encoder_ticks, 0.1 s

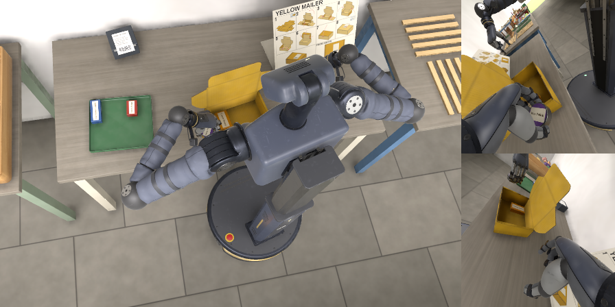R joints -41 59 34 138 85 -69 -31, 302 -297 178, -2 0 -100, 56 83 -1, 49, tips 15 3 125, 15 90 126, 6 44 74, -10 40 66, -21 39 60. L joints 1 61 -24 139 80 -70 -43, 270 171 133, 0 0 -100, 6 100 0, 48, tips 14 -14 124, 21 -76 125, 4 -77 125, -13 -71 122, -27 -90 109. Torso joints 741. Base. Camera -282 426 1534, 29 -20 -94, -42 -90 6
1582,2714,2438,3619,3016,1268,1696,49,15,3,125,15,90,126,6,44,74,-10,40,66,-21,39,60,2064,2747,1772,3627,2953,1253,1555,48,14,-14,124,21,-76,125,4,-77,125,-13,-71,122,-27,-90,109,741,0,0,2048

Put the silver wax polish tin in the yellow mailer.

1582,2714,2438,3618,3017,1268,1694,49,15,3,125,15,91,126,6,44,74,-10,40,66,-21,39,60,2159,2607,1665,3633,2839,1171,1662,33,14,-26,123,20,-69,124,4,-72,124,-13,-71,122,-27,-90,109,741,0,0,2048
